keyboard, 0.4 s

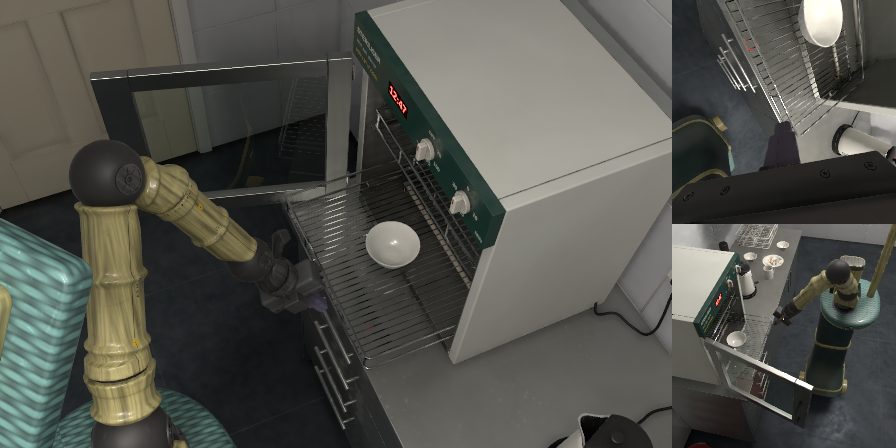R -4 1254 702, 53 84 10, 82 -54 18, 0. Camera 1381, 2 82 58, 100 -2 0

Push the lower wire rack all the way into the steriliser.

> a43 f47 w56 i3 l13
